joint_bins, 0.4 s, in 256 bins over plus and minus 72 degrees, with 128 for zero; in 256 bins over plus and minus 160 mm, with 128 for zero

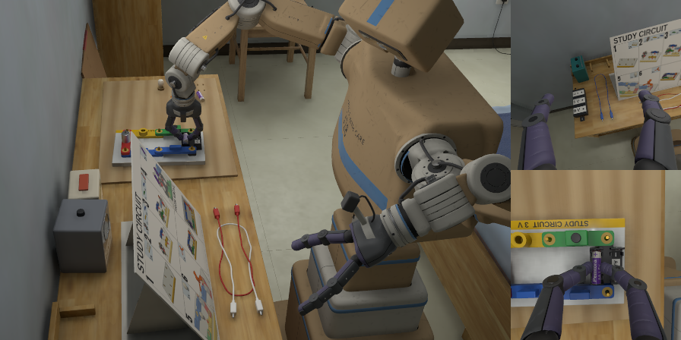R joints 113 21 -132 78 -73 17 -31, 462 -347 53, -3 -26 -97, -99 10 0, 7, tips 0 -11 145, 0 13 146. L joints 68 128 -28 144 -50 13 -146, 324 444 327, 81 -4 -58, -14 -98 -12, 126, tips 0 75 146, 0 -74 147. Torso joints 398. Base. Camera 532 1069 1016, -15 -78 -60, -99 15 5

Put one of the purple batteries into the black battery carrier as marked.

128 121 126 126 124 127 129 0 128 119 134 128 140 139 128 128 128 128 128 128 128 255 128 128 128 128 128 128 128 128 128 128
